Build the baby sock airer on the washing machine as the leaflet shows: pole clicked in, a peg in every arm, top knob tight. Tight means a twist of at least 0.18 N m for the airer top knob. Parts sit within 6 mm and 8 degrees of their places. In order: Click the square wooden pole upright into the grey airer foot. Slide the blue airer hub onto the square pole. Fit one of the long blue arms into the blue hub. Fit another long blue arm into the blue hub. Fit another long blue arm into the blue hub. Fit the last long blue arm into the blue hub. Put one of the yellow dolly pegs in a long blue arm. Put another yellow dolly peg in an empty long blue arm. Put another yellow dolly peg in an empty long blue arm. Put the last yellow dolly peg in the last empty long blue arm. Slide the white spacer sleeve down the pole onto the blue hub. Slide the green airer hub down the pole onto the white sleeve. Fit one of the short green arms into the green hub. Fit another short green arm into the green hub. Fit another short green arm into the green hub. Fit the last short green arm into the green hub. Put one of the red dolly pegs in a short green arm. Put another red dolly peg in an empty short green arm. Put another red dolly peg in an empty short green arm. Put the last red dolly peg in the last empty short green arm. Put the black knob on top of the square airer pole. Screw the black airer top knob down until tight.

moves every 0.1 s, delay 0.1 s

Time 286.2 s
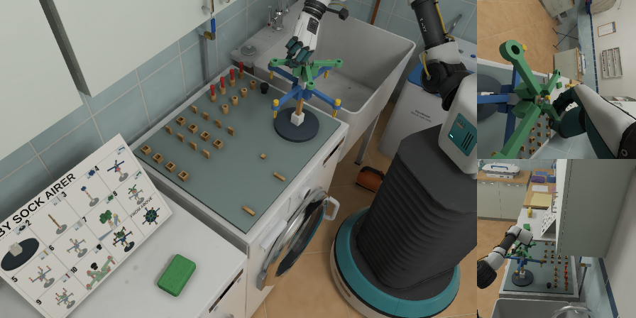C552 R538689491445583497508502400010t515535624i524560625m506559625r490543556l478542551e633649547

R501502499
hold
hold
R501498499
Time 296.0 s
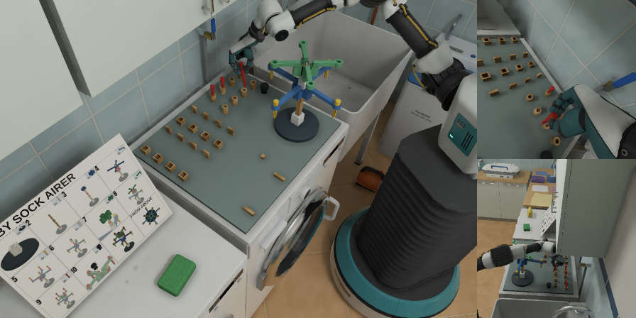C552 R504723522511598485403513518009t515534624i524559625m506557626r489543556l478542551e603651529

R529465465501504498500
R529456473501505499500
R527450481502506500500
R526447488502507501500
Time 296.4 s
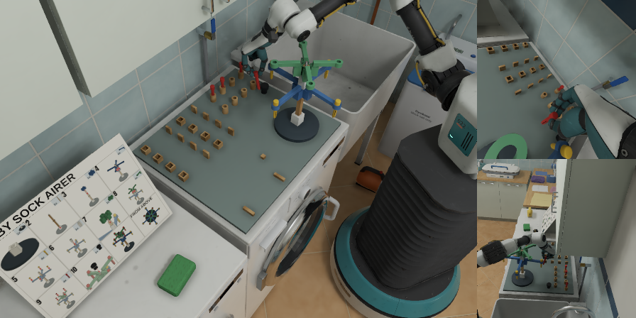C552 R516711508513598486404516524009t515534624i524559625m506557626r489543556l478542551e611641528

R526447493502507502500
R528447499501506503500
R530449504501506504500
R533451509500507505500
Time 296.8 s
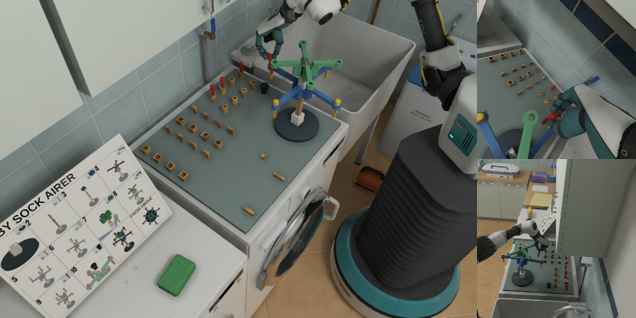C552 R526690505509599488406512533009t515534624i524559625m506557626r489543556l478542551e624632526

R536455513500507505500
R539461517500506505500
R541469520500506505500
R538481518500505504500
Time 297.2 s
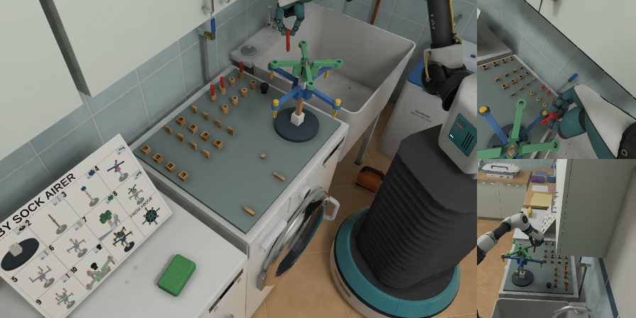C552 R539672510500599488409505542009t515534624i524559625m506557626r489543556l478542551e639632534

R529494513500504502500
R517501507500503500500
R507502502
hold
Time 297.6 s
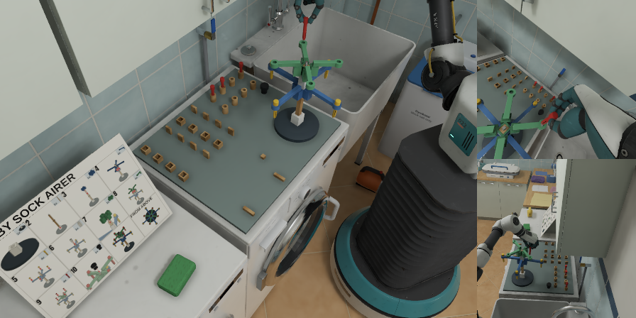C552 R551668516495599487412501547009t515534624i524559625m506557626r489543556l478542551e647642546

hold
hold
R501500499503500501500
R501501499506500503500
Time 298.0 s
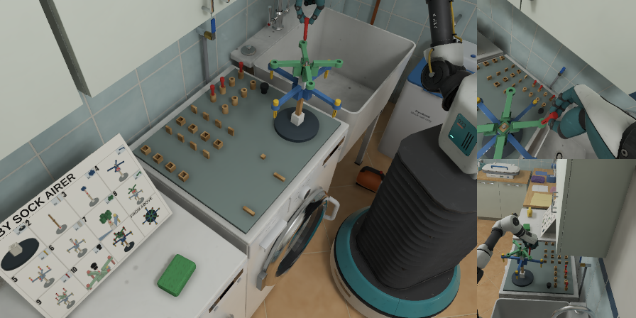C552 R551669516495599487412502548009t515534624i524559625m506557626r489543556l478542551e647643546

R501503498
R501504498
R501504498
R501504499
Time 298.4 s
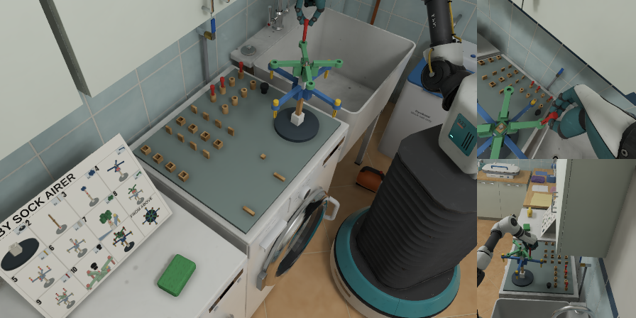C552 R551670516493599493412497548009t515534624i524559625m506557626r489543556l478542551e646645548

R501504499
R501504499
R501502498
hold
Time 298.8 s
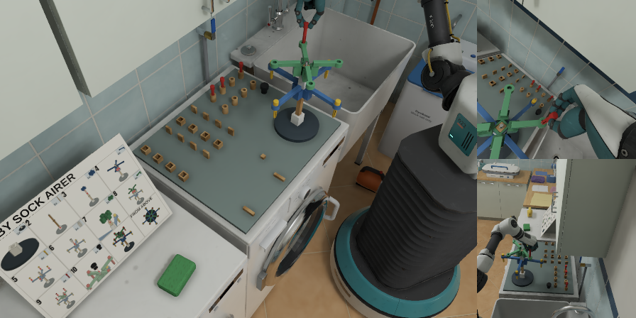C552 R551673516493599493412497548009t515534624i524559625m506557626r489543556l478542551e644648550

hold
hold
hold
R501505499
R501513499
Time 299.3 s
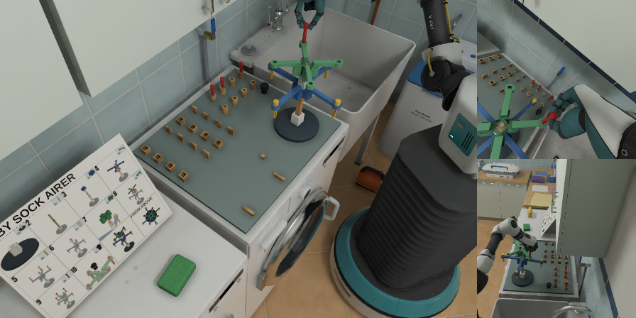C552 R551673516493599493412497548009t515534624i524559625m506557626r489543556l478542551e644649550

R501519500t500510497m500494497
R500519500
R500517499
R501514498500500500500
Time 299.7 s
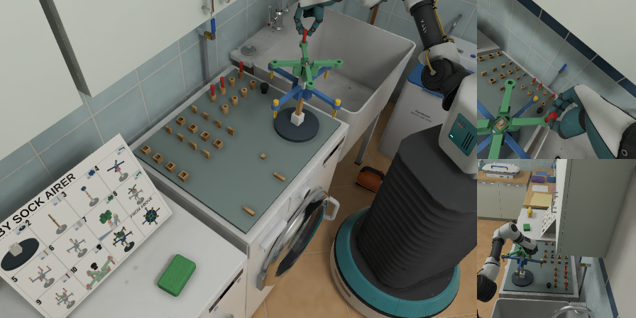C552 R551680517492599492412497548009t515534624i524558625m507557625r489543556l478542551e637663557

R501510498
R501507498
hold
hold
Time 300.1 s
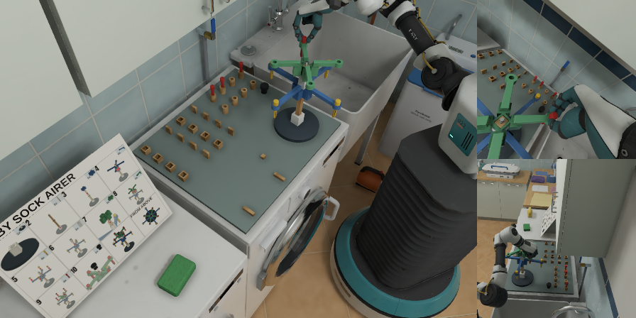C552 R551686517492599492412497548009t515534624i524558625m507557625r489543556l478542551e627679559

R501498498
hold
hold
R500497498t500505499i499498500m500497499
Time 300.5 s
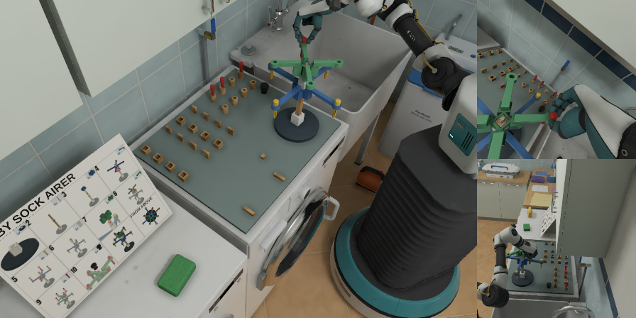C552 R552686516492599492412497548009t515534624i524558625m507557625r489543556l478542551e626680559

Rt500499500i500499500m500499500
R501496498t500498500i500502500m500502500
R501495498t500496500i500504500m500504500
R501492499t500491500i500511500m500514500r500499502l500499501
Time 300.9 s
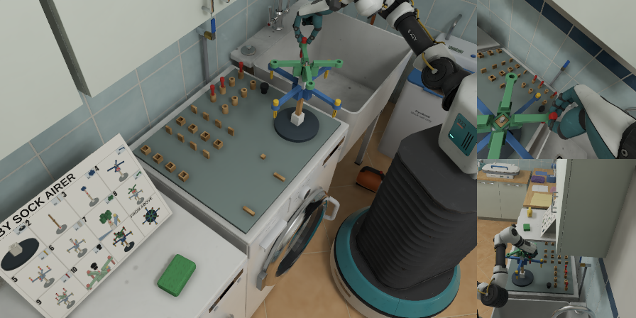C552 R552686516493599492412497548012t515532624i524559625m507558626r489543556l478542551e627679559

R501487499t500491500i500510500r500498504l501497503
R501480499t500494500r500499503l500499504
R501474498500500501500r500499506l500499503
R500476497l500501504
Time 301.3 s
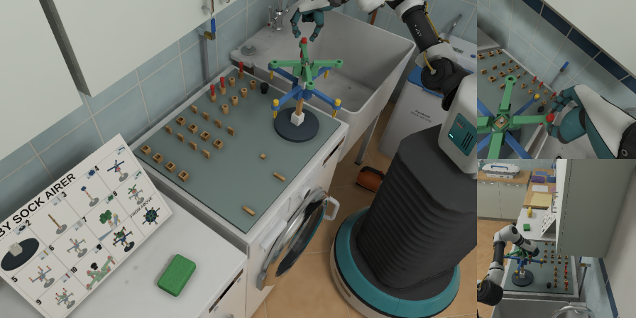C552 R552682517493599492412497548033t515523624i524570625m507571626r490541560l478540554e635666558

R498483497m499500500r500499505l501499504
R497491498r500500502l501499504
Rr500500502
hold
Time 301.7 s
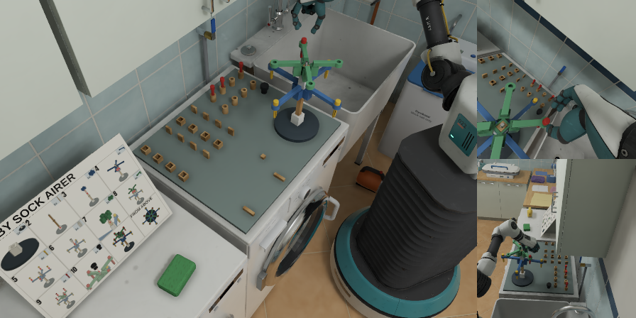C552 R551675516492599492412497548034t515522624i524571625m506572626r490540565l478539559e642652552

hold
R502498498500500500500
B503500500
R501498499 B512501500
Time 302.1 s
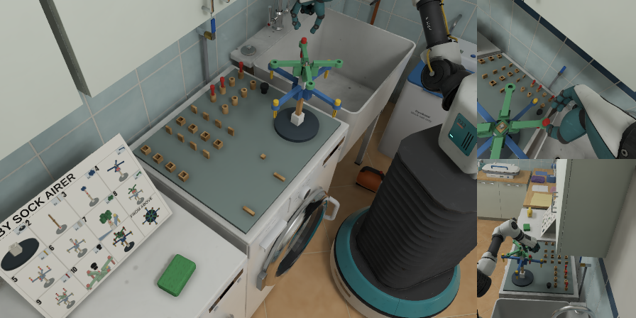C552 R551675516492599492412497548034t515522624i524571625m506572626r490540566l479539560e642652552

B523503499
B533504499
B539504499
B540504499
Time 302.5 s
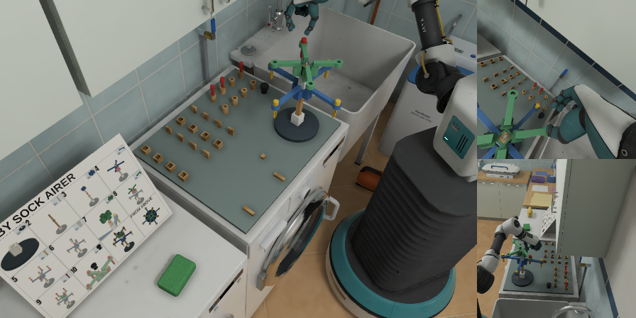C552 R544675513492599492412497548034t515522624i524571625m506572626r490540566l479539560e634652548

B537504499
B529503500
B518502500
hold
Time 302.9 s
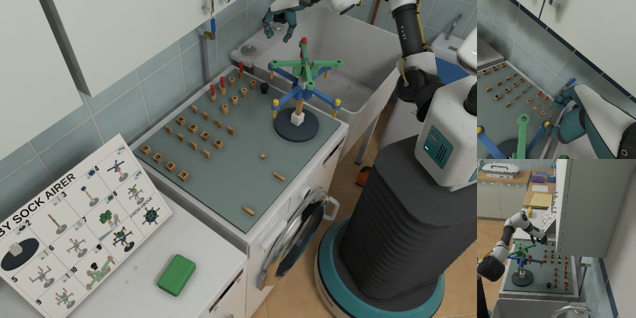C552 R528676505493599492412497548034t515522624i524571625m506572626r490540566l479539560e620653541

hold
hold
hold
hold
